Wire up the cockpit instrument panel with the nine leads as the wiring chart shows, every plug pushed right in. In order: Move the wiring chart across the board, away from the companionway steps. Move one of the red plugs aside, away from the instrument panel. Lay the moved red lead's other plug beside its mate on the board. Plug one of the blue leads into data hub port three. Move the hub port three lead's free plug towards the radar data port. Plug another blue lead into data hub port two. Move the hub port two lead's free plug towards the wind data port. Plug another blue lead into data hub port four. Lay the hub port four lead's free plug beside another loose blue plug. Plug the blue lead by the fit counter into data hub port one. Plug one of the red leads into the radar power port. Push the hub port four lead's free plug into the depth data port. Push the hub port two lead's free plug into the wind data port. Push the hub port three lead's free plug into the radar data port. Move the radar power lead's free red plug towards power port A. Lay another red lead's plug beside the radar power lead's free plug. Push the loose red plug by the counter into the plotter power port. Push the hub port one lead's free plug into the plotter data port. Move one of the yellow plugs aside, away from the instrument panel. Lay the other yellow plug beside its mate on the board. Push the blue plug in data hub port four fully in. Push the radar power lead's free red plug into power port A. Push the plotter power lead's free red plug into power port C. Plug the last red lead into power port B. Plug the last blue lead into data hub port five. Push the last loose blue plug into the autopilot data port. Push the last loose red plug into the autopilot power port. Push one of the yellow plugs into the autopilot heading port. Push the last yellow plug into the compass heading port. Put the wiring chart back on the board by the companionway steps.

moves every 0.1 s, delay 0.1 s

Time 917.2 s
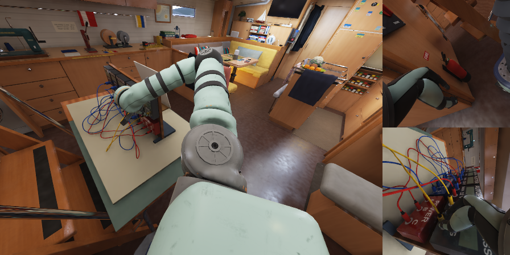C542 R452598379539585535434499575000t511531605i513549607m505538553e517529359 L452719155500600500588500453013t513478605i513443605m505463562e505613128 E428540

R497490496t501500500i501499500
R492485491501499500500t500500499i500499499
R486482484502499498500t500499500i500501500
R480484477503498496500t501494500i499506499m500499504
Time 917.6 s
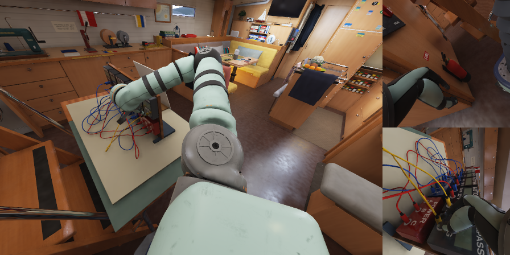C542 R449595377539585536434499575001t511530605i514550607m505538553e515528358 L452719155500600500588500453013t513479605i513443605m505463562e504613128 E428540

R474487472504497495500t501491500i499509499m500499503e462490494
R470489469505497493500i499506499m500499506
R471490469506497493500t501496500m500500504
R478492475505497495500m500500504
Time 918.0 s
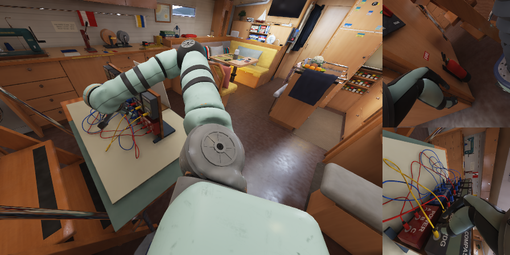C542 R440589368543581541431499573010t512524605i513556606m505537556e500524356 L452719155500600500588500453013t513478605i513443605m505463562e504612128 E428540

R485494482503498497500m500501503
R494496491501499498500m500500502
Rm500500502
R501499500
